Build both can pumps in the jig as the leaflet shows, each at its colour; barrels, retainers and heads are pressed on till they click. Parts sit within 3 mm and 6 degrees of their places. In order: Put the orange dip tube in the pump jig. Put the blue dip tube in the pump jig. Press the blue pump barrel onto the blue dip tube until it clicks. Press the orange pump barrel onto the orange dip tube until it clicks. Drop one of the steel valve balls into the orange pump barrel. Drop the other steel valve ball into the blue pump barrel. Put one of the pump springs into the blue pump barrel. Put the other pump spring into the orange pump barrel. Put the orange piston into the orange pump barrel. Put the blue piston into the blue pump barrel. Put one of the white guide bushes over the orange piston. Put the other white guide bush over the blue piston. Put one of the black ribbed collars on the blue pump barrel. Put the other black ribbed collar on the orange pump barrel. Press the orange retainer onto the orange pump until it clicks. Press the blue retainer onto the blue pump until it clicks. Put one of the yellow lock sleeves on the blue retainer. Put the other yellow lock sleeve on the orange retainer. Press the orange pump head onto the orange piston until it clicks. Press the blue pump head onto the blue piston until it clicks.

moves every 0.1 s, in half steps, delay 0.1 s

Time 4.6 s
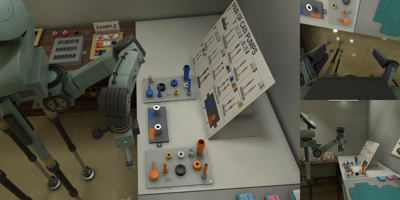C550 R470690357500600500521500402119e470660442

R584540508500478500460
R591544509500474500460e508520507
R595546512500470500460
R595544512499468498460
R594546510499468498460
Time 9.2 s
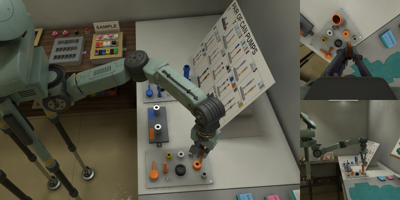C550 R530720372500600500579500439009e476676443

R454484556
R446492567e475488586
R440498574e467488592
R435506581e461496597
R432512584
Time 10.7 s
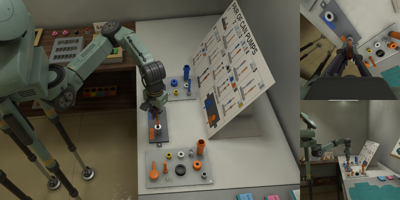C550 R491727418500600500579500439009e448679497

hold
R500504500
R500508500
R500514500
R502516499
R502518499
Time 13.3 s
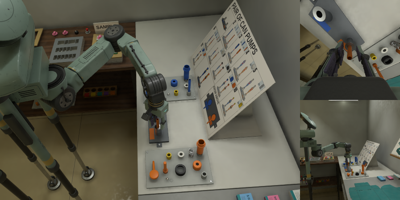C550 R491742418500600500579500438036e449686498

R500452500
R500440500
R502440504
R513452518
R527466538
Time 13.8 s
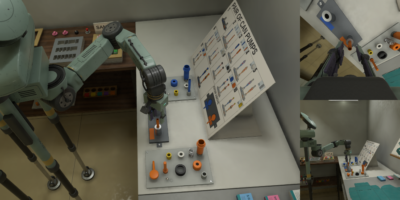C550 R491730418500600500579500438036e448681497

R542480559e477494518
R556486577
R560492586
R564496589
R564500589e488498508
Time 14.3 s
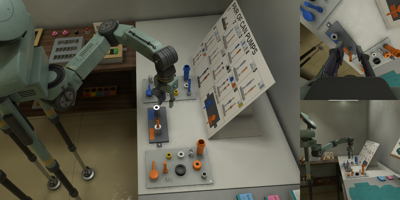C550 R503724435499600499579500438036e444681501

R564502589e487474502
R565502591e493480499
R563504587e503496496
R565508588
R561512584
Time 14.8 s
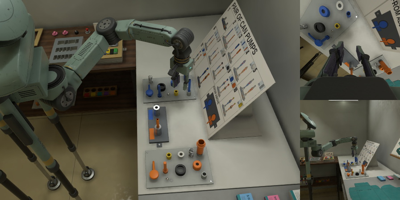C550 R520724460499600499579500438036e442679501

R546518562
R533522544
R517514521
hold
hold
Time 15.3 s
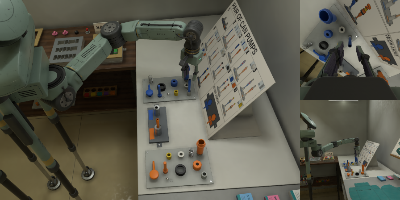C550 R531728475499600499579500438036e446683499

hold
R500518500
R500536500
R502552499e496518506
R500558500
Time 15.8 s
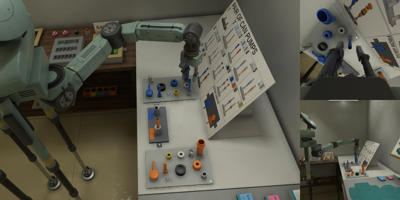C550 R531732475500600500579500438036e446685500

R500550500
R500536500
R499518498
hold
R500500500
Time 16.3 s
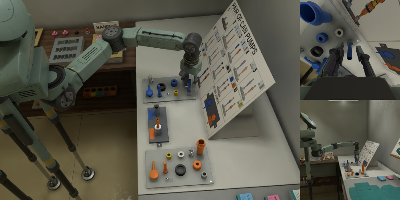C550 R531743475500600500579500438036e445690501

hold
R500500500500500500472
hold
hold
hold
hold
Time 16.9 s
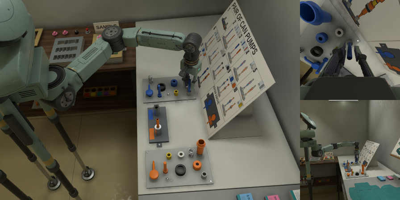C550 R531743475500600500579500438020e445690501

hold
hold
hold
R500496500500500500497
R500478500
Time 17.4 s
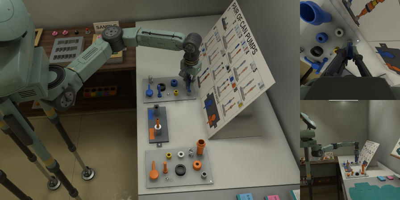C550 R531743475500600500579500438009e445690501

R500456500
R499438498
R496428495e498460492
R489432492e493458495
R480442487
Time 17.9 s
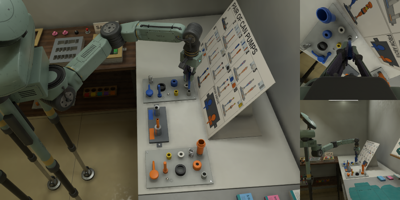C550 R531729475500600500579500438009e445684500

R472456480
R465464475
R455474471
R447484464
R439496457e467490519
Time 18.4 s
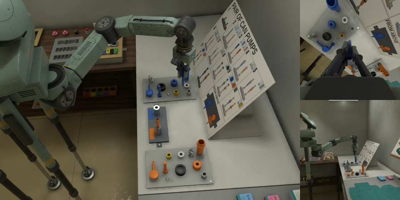C550 R519718467500600500579500438009e439677503

R434504452e465492519
R425512448e464500522
R419518444e468502520
R418524442e470502517
R424528446
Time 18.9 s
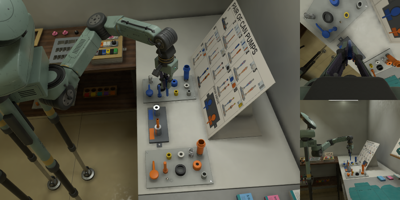C550 R501721454501600501579500438009e431676507

R444528458
R464528473
R482518486
hold
R500500500
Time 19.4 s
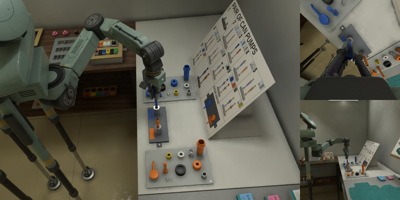C550 R490727445500600500579500439009e428678510

hold
hold
R500502500
R500504500
R500508500
R500512500
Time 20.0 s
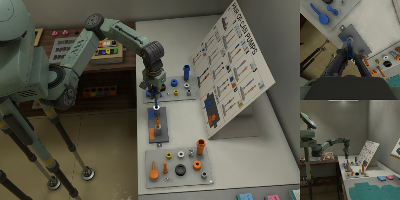C550 R490728446500600500579500438009e428678510

R499516498
R499518498
R500522500
R501528502
R500536500e501510502
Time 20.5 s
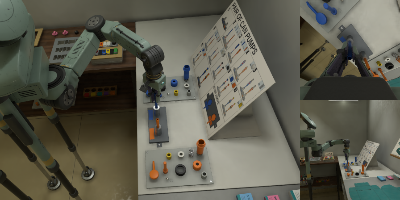C550 R490733445500600500579500438009e428682510

R500542500
R500538500
R500530500
R500516500
hold
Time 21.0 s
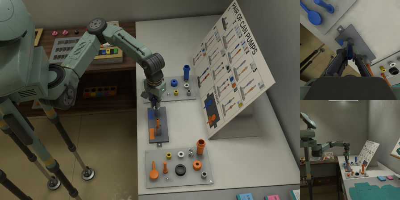C550 R490742445500600500579500438009e428685511

hold
R500500500500500500540
R500500500500500500540
R500500500500500500540
hold
hold
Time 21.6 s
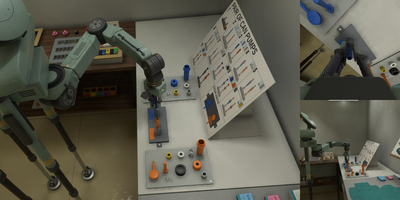C550 R490742445500600500579500438021e428685511

hold
hold
hold
hold
hold
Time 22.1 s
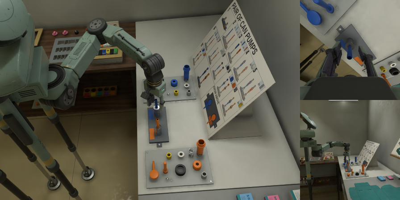C550 R490742445500600500579500438049e428685511

R500494500
R500474500
R500454500
R500440500
R502440504e496468493
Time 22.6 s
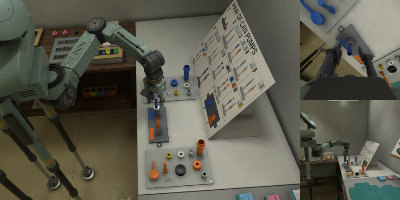C550 R490735445500600500579500438049e428682510

R513452518
R527466536
R543480557
R555488576
R562496585e501506502
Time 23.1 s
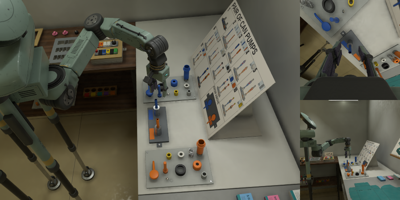C550 R497725455500600499579500438049e427679510

R564500589e506506499
R565504588e513506496
R565506588e521510492
R566508590e523506489
R563508587
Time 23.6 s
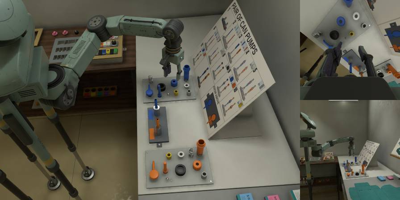C550 R513725477499600499579500438049e430681509

R562512585
R560516582
R550522565
R532522542
R517514521
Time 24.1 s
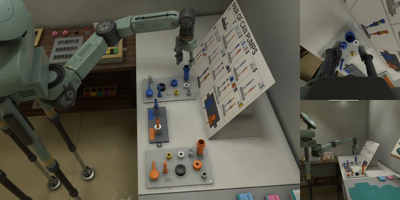C550 R529729500499600499579500438049e441685504

hold
hold
hold
R500518500
R503534501
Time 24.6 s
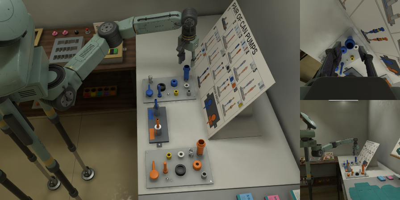C550 R530730501500600500579500438049e442685503

R503540501e495512504
R500534500
R499518498
hold
R500500500
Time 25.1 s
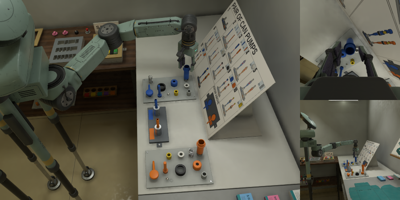C550 R530738502500600500579500438049e441688504

hold
hold
hold
R500500500500500500461
hold
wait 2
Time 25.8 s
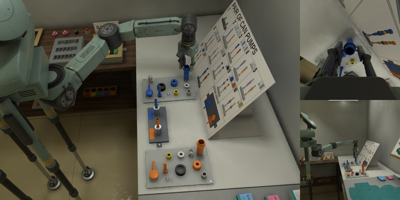C550 R530738502500600500579500438038e441688504

hold
hold
hold
hold
hold
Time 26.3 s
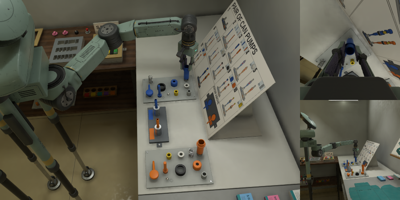C550 R530738502500600500579500438026e441688504

hold
R500490500
R499468498
R496452493
R488448484
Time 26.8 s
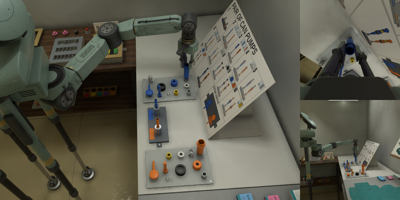C550 R530734501500600500579500438026e441687504

R478448469
R466448454e475468508
R455450440
R448452430
R442456422
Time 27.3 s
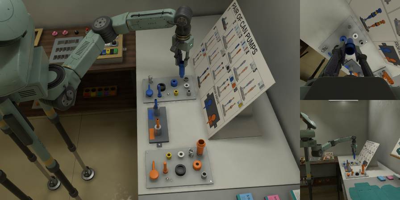C550 R520718487501600501579500438026e434678506

R440462418e470474508
R439466416e475472503
R439468416e480474501
R439470416
R438472415
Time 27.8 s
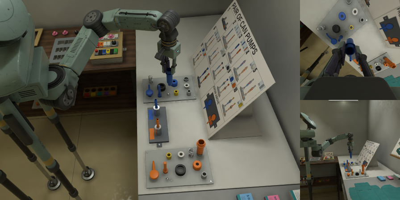C550 R504709465500600501579500438026e428671507

R439480416
R444488423
R457500439e497486495
R471512459
R484516477
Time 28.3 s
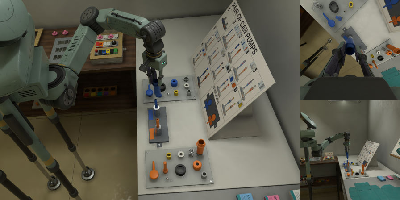C550 R491707447500600501579500438026e426668506

hold
hold
hold
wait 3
R500502500
R498504501
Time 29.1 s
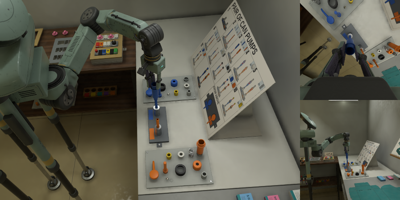C550 R490708446500600500579500438026e427668506

R498506501
R500508500
R501512502
R501512502
R500512500
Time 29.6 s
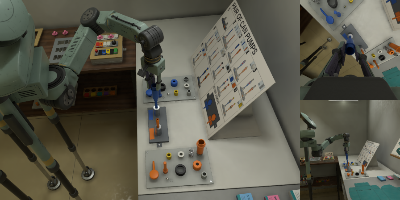C550 R490710446500600500579500438026e426669507

R500514500
R500516500
R500516500
R500520500
R500524500500500500500
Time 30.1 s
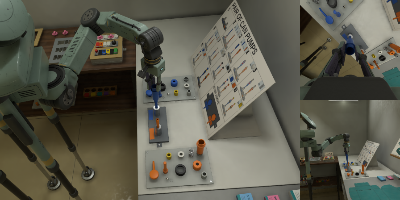C550 R490712446500600500579500439026e427670507

R501526502
R503528501
R500528500
R500532500
R501536502
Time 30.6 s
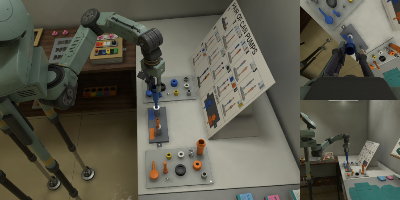C550 R490713446501600500579499439026e427671508

R503502501
R503502501
hold
hold
hold
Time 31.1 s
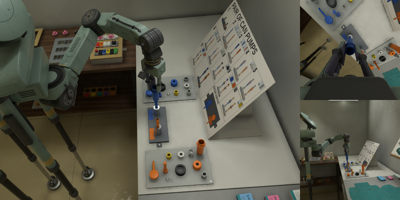C550 R490713446500600500579500439025e427671508

hold
R500500500
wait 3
R500500500500500500524
hold
R498502501
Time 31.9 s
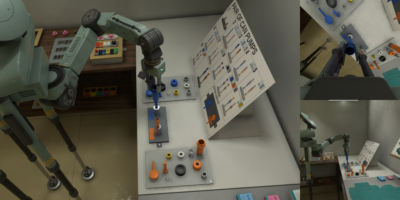C550 R490713446500600500579500439031e427671508

hold
hold
hold
hold
hold
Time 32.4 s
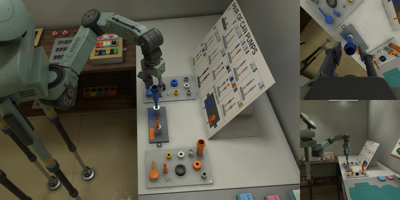C550 R490713446500600500579500439050e427671508

R500492500
R500472500
R503458496
R509460487
R521468474
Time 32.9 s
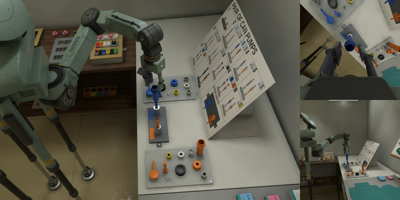C550 R490707445500600500579499439050e427669507

R533486459
R546500444
R555514431e564488449
R561526424e569494442
R563534420e572504438
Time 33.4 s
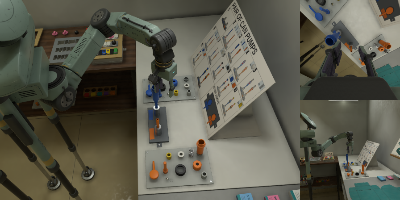C550 R502706431500600500579500438050e440665497

R566538416e574510433
R566542416e570514430
R563544420
R563544420
R563546420
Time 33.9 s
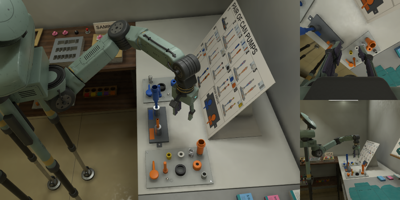C550 R521718407499600500579501439050e463670474

R561550421e552528419
R555550431e542526426
R541544451e528524448
R525534470
R512518488
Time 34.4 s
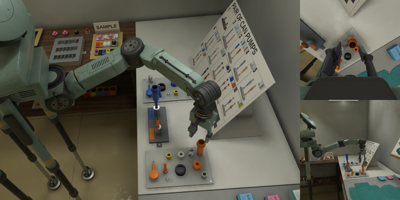C550 R534729391499600500579501439050e472676458

hold
hold
R501516502
R501534502
R500538500
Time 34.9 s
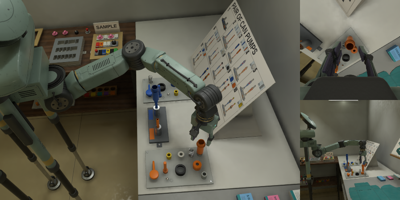C550 R534734391500600500579500439050e474679457

R500532500
R500518500
hold
hold
R500498500500500500460
hold
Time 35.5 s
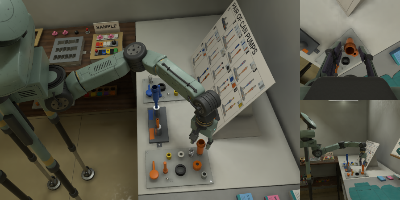C550 R534738391500600500579500439050e474681458

R500500500
hold
hold
hold
hold
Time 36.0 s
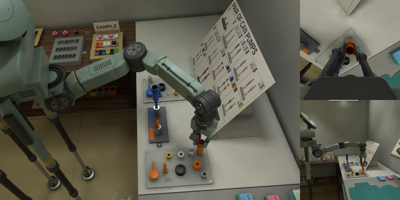C550 R535738391500600500579500439026e474681458

hold
hold
hold
R500496500
R500476500
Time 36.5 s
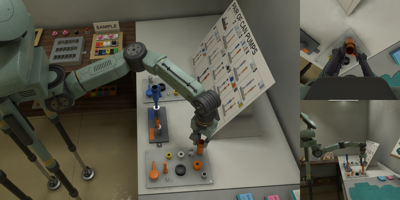C550 R535738391500600500579500439026e474681458

R500450500e496470491
R496428502e491458491
R492418506
R485420510
R478428513
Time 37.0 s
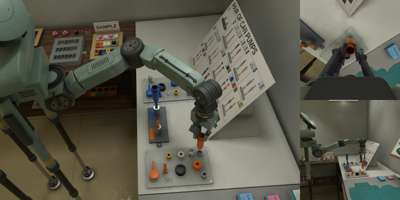C550 R534723391500600500579499438026e472674457

R473438518
R467446523e478466524
R460458526
R452466530
R446478535
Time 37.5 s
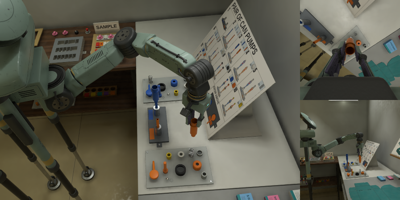C550 R524706397501600500579499438026e465664465

R437486540
R427494547e454488565
R415502555e445490574
R411508559e438496577
R412514557
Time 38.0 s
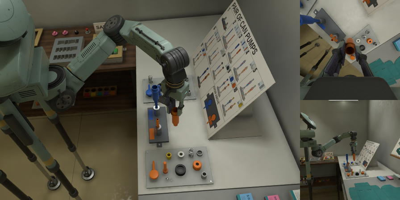C550 R507704408501600500579499438026e455662480

R433520541
R456522528
R478516515
R494506505
hold
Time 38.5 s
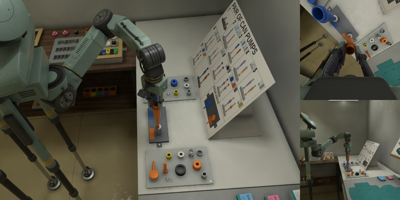C550 R491708418501600500579499439026e443664493

hold
hold
R500502500
R500504500
R500508500
R500512500
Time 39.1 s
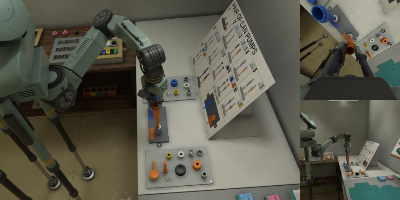C550 R491709418500600500579500438026e444664493

R500512500
R500510500
R498512501
R498516501
R500518500
